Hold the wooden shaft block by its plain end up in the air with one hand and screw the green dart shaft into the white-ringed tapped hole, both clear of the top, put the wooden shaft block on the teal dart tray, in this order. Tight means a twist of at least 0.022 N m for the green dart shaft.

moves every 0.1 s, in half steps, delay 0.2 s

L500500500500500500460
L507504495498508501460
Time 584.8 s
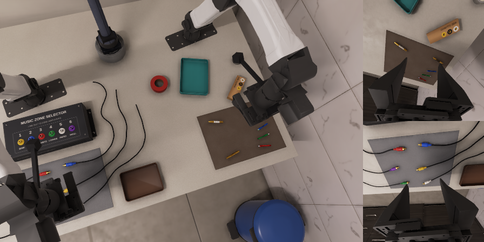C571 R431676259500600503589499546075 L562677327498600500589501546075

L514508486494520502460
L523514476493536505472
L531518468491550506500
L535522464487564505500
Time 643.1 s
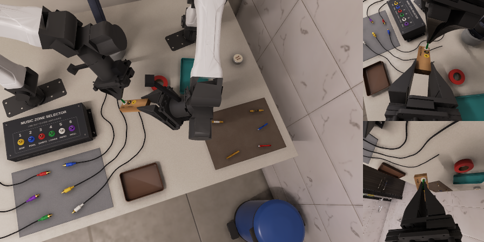C571 R467674321548583471537510592003 L482668317427568506526520594033

R497498508562604462500
R498496505563604464500
R498496505565604463500
R500496504563602464500
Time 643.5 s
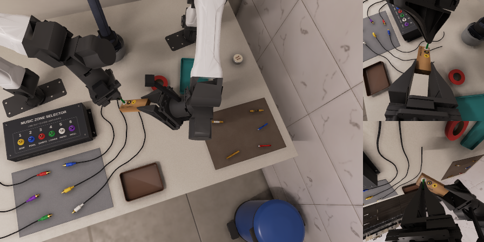C571 R467674322548583472585465540003 L482668317426567506526520594033

R500496504552588469500
R499496503538566476514
R496500501511516496500
R496504501484466515500
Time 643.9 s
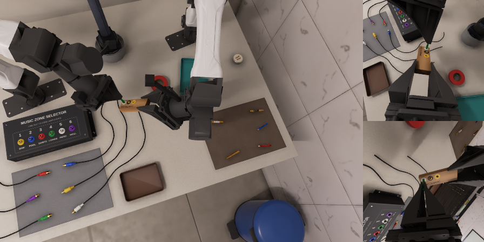C571 R468674322548583473579445472008 L481668317426567506526520594033

R496504501460426529500
R499498498446406532500
R501494497442398532500
R500496500441394534500
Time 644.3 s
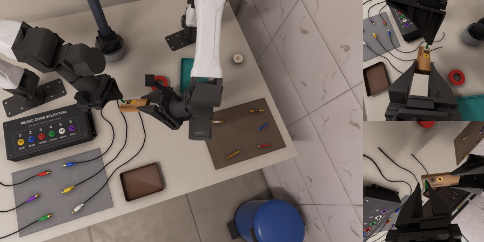C571 R467675322546584473589457517017 L481668317426567506526520594033

R499498498439394537500
R501498497439396537500
R501498497439396537500
R501498497439394537500
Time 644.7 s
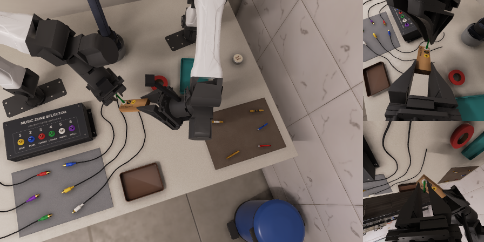C571 R466675322546584472557496582017 L481668317426567506526520594033

R503500497439394537500
R505502496441398534500
R506494498446412528500
R504492499459432521500
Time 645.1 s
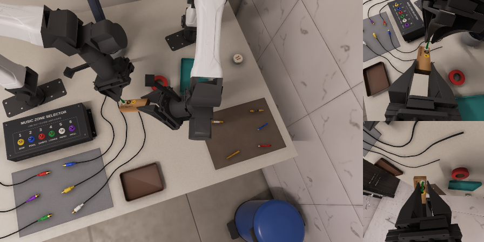C571 R467674321547584471487539591017 L481668317426567506526520594033

R500496500475460512500
R498498501489482504500
hold
R500496500
